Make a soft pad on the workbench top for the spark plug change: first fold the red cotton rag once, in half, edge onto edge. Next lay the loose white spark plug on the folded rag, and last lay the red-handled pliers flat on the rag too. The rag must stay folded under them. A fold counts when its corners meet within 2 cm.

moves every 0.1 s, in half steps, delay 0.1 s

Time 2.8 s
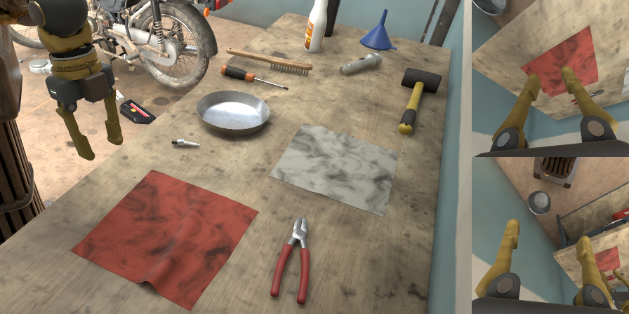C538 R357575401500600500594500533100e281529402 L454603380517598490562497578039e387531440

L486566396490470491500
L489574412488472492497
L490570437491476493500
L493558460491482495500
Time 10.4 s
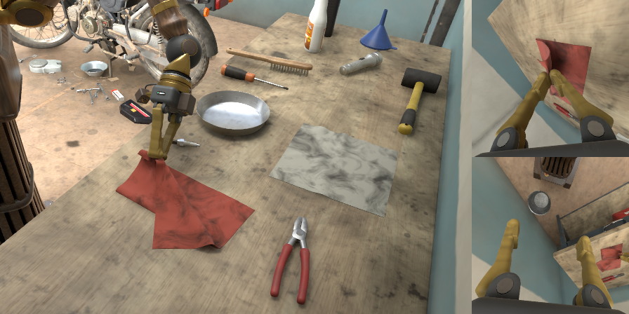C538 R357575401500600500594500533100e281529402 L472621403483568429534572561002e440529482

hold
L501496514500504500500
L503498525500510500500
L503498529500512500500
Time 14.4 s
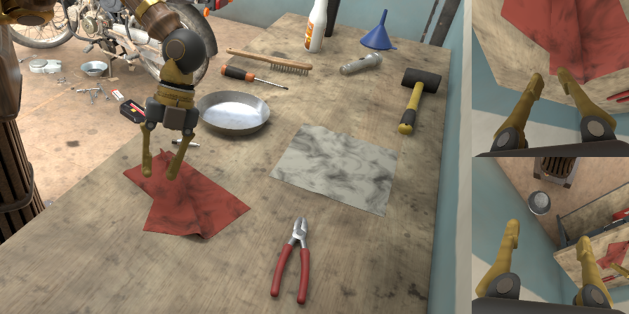C538 R357575401500600500594500533100e281529402 L475619383487593465598518510026e428537452

L485500431508538467500
L487500451505526474503
L492500475503514486500
L495498493
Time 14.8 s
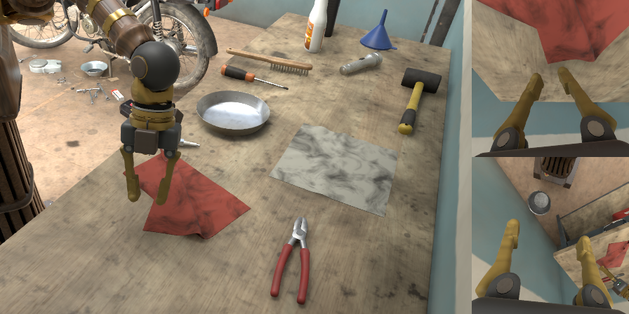C538 R357575401500600500594500533100e281529402 L473619371496596471600501491029e423543444

hold
hold
hold
hold
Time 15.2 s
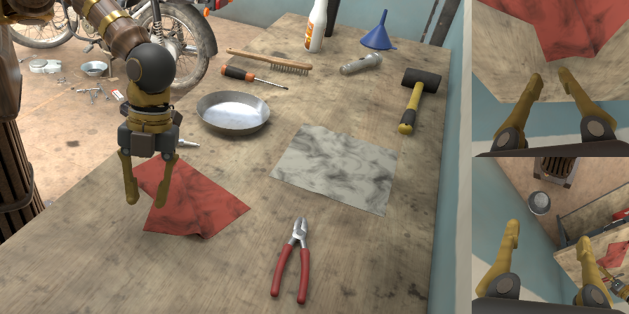C538 R357575401500600500594500533100e281529402 L473619371497596471600501490029e423544443

L499520513
L500540522
L501560525
L501562525
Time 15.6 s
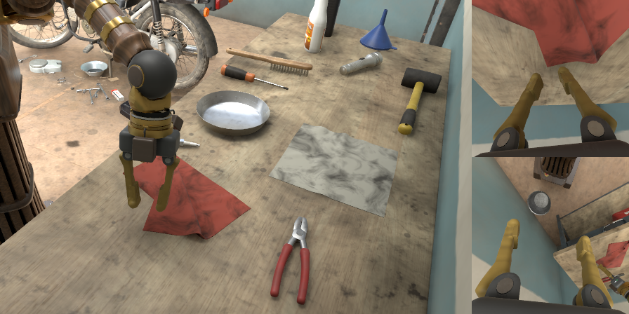C538 R357575401500600500594500533100e281529402 L473625373497596471600501490029e424544444

L500554517
L498540512
L500524506
L504510505499500498492
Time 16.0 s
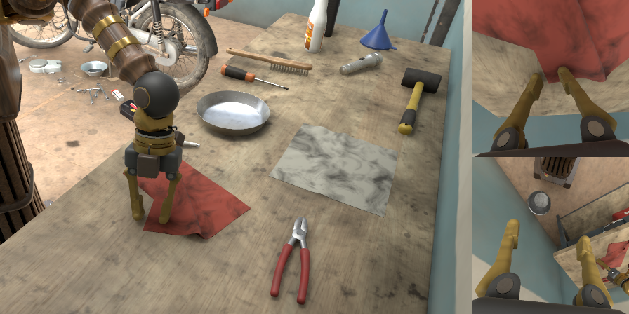C538 R357575401500600500594500533100e281529402 L474633375497596471600500490029e425547443

L507508506500500500500
L509508505500500500487
L507506506
L507504506501500502493
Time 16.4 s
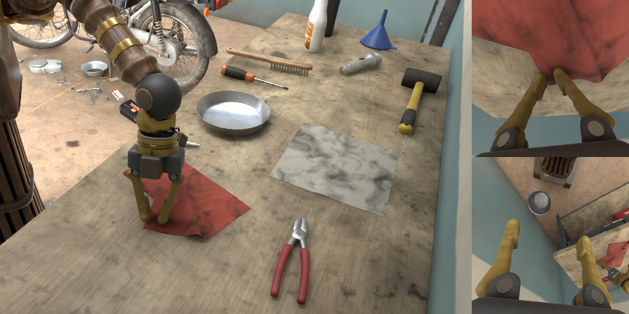C538 R357575402500600500594500533100e281529402 L475633374497596471600500490014e426548443

L509504505501500502493
L507504506
L502502506500500500495
hold
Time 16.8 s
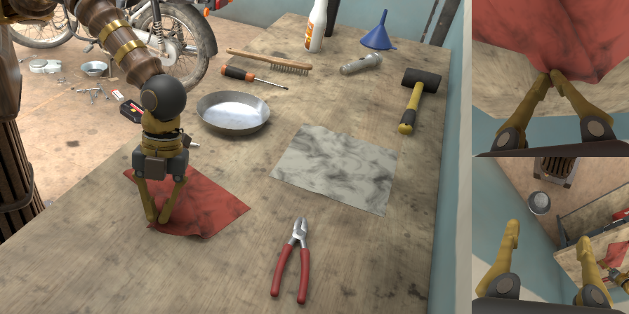C538 R357575401500600500594500533100e281529402 L477633374497596471600500490002e427550443

hold
L499500507498498501500
L501484508497494503500
L506464509493486509500
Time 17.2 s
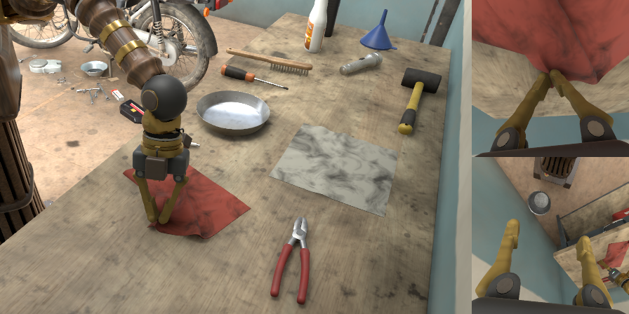C538 R357575401500600500594500533100e281529402 L477633375497595470600501491002e428549444

L511442511487470516500
L517434515482458524500
L524438518477450529500
L532448520476446531500
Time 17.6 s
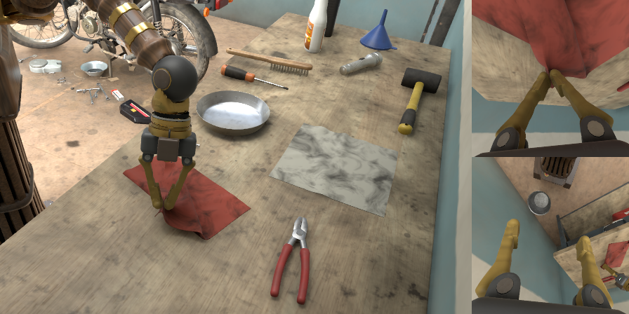C538 R357575401500600500594500533100e281529402 L479624375493592462599511509001e430545447

L539456523474446532500e534518521
L546460529476446531500
L556464534476446531500
L562468538476446531500
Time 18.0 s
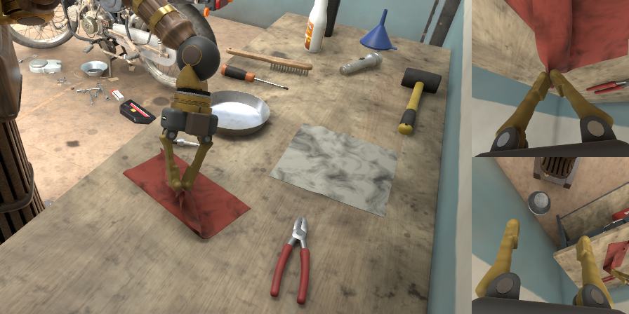C538 R357575401500600500594500533100e281529402 L487617379491584446587533536001e435541456

L565474539476446531500
L560476536477450529500
L548482528482458524500
L534486521486470519500
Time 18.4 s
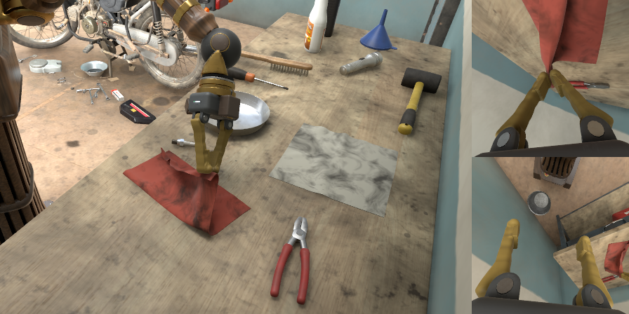C538 R357575401500600500594500533100e281529402 L498613385496574433564554555001e441541465

L519492514493482509500
hold
L499496507
hold
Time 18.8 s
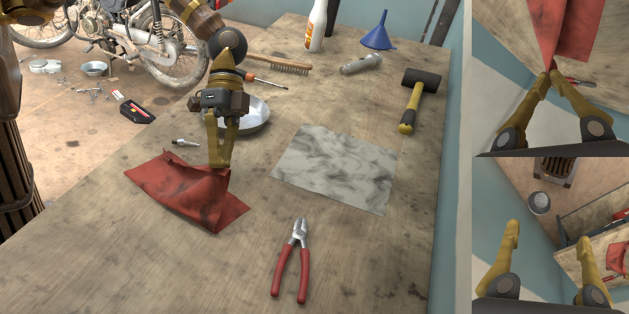C538 R357575401500600500594500533100e281529402 L502612386499571429555560558001e444541468

hold
hold
hold
L495498504
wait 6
L500500504
L509514507
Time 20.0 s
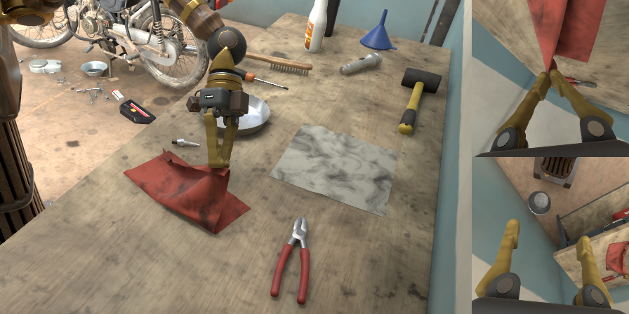C538 R357575401500600500594500533100e281529402 L502611386499571429555560558001e443541468

L523530510
L535548512
L539556510
L533558508
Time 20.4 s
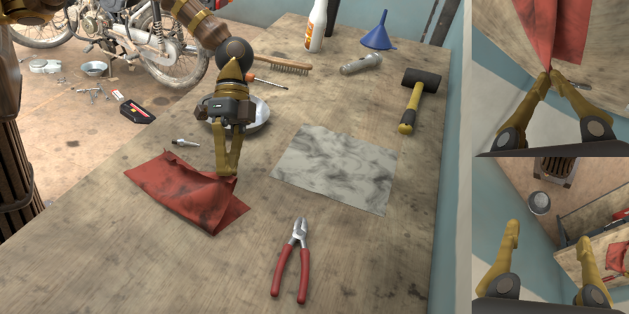C538 R357575401500600500594500533100e281529402 L506617387499571429555559559001e446546467

L526554507
L516544507
L507532506498498501518
L499518507
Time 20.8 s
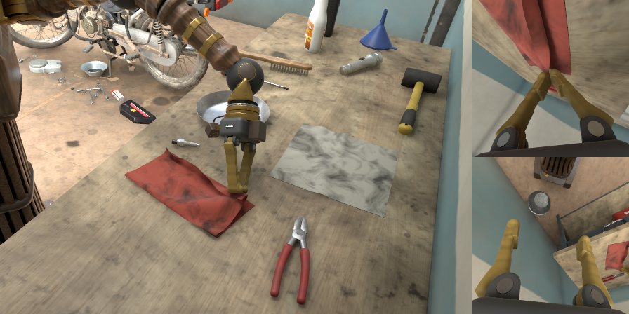C538 R357575401500600500594500533100e281529402 L511627387498571429555560558001e450558466

hold
hold
hold
hold
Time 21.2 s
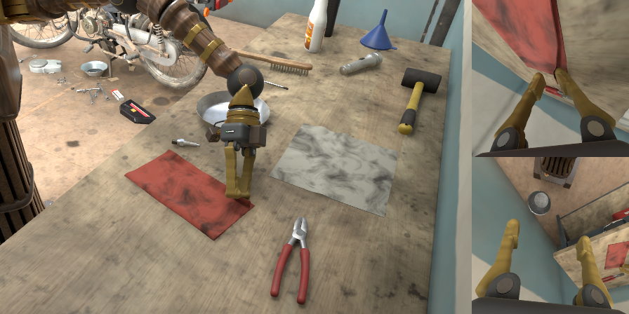C538 R357575401500600500594500533100e281529402 L512629387498570429554560558019e451560466

L496496506
hold
L503494514
L516488528
L523474541501498497500
L519456542503496497505
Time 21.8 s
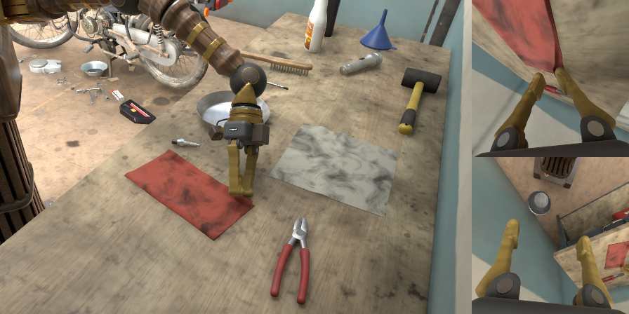C538 R357575401500600500594500533100e281529402 L514628389499570429555560558019e452561466

L500448539509488494500
L476450537518476491500e453424474
L455458544525464486504
L436470562530456484500
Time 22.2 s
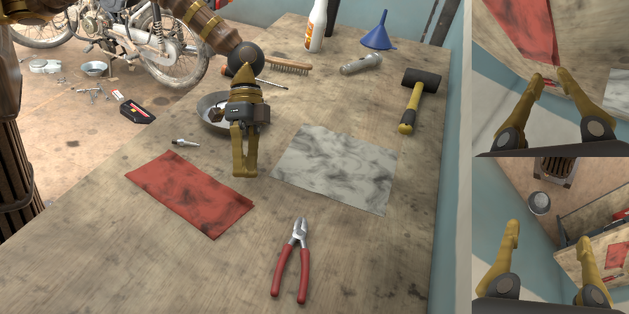C538 R357575401500600500594500533100e281529402 L513620396510576436550552569028e446545468

L426482583534452482505
L419492599538450481500
L417496604539448478505
L414500608539446478500
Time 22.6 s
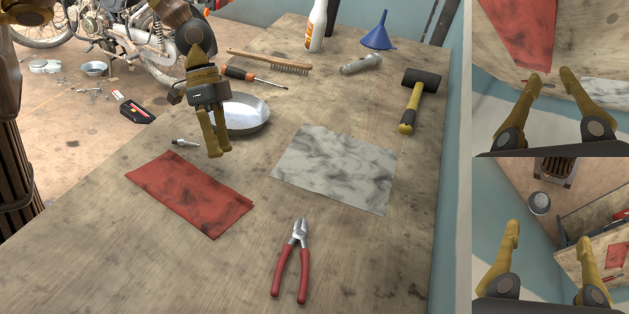C538 R357575402499600500594500533100e281529402 L501618408532584455534534588037e431528466

L416504607537446479504
L423512598536448481500
L433518585532454483500e340594353
L449520561527464487500e372608372
